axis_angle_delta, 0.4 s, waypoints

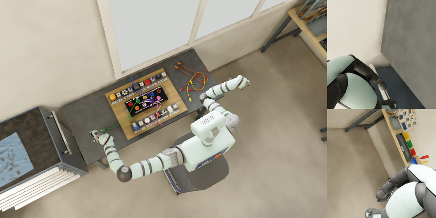R 269 -518 1060, -25 -4 -97, 17 -99 0, 11, tips 13 23 104, 13 55 105, 5 37 62. L 456 638 970, 2 60 -80, -100 3 -1, 10, tips 13 -23 104, 12 -55 105, 6 -37 62. Base. Camera -60 484 2694, 26 -22 -94, -47 -88 7

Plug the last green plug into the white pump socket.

right rotation: 0.92 0.40 -0.04 0.1; gripper: 1.1; thumb: 0.0 0.0 0.0; index: -0.1 0.1 0.0; middle: 0.0 0.0 0.0
left position: 4.7 -8.2 -2.0; rotation: 0.80 -0.06 -0.60 8.6; gripper: 1.0; thumb: 0.0 0.0 0.0; index: 0.0 0.0 0.0; middle: 0.0 0.0 0.0
base: 0.0 0.1 0.0
